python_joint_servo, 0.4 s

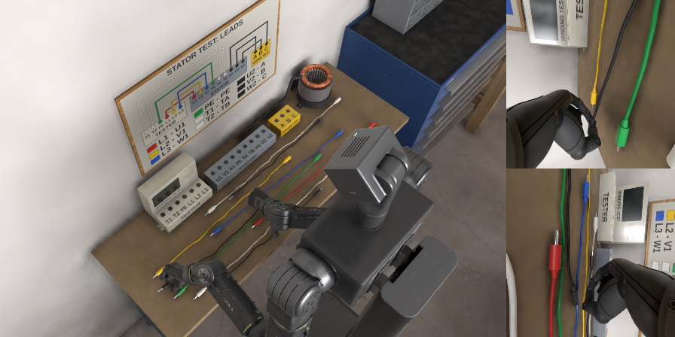R joints -1 6 -42 98 -45 -67 11, 442 -83 880, 30 -62 -73, 90 44 0, 0, tips 15 35 90, 17 43 92, 5 37 61, -8 34 54, -18 33 49. L joints -12 12 -4 105 -31 -53 -2, 438 343 878, 10 68 -73, -99 14 0, 1, tips 14 -29 91, 16 -48 92, 5 -37 54, -8 -33 49, -18 -34 44. Torso joints 877. Base. Camera -103 523 2383, 37 -38 -85, -72 -70 1
right.servo_j([-0.011, 0.106, -0.739, 1.707, -0.789, -1.176, 0.188])
right.gripper.move(0.000)
right.move_thumb(0.015, 0.035, 0.090)
right.move_index(0.017, 0.043, 0.092)
right.move_middle(0.005, 0.037, 0.061)
right.move_ring(-0.008, 0.034, 0.054)
right.move_little(-0.018, 0.033, 0.049)
left.servo_j([-0.216, 0.212, -0.064, 1.828, -0.544, -0.923, -0.037])
left.gripper.move(0.001)
left.move_thumb(0.014, -0.029, 0.091)
left.move_index(0.016, -0.048, 0.092)
left.move_middle(0.005, -0.037, 0.054)
left.move_ring(-0.008, -0.033, 0.049)
left.move_little(-0.018, -0.034, 0.044)
torso.move(0.877)
base.move(0.000, 0.000, 0.000)

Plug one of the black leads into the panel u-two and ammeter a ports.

right.servo_j([-0.013, 0.116, -0.733, 1.713, -0.782, -1.170, 0.186])
right.move_thumb(0.015, 0.037, 0.089)
right.move_index(0.017, 0.040, 0.090)
right.move_middle(0.005, 0.036, 0.057)
right.move_ring(-0.008, 0.034, 0.051)
right.move_little(-0.018, 0.033, 0.046)
left.servo_j([-0.216, 0.221, -0.058, 1.823, -0.533, -0.916, -0.038])
left.gripper.move(0.000)
left.move_thumb(0.018, -0.052, 0.074)
left.move_index(0.020, -0.028, 0.076)
left.move_middle(0.005, -0.038, 0.052)
left.move_ring(-0.008, -0.034, 0.048)
left.move_little(-0.018, -0.034, 0.043)
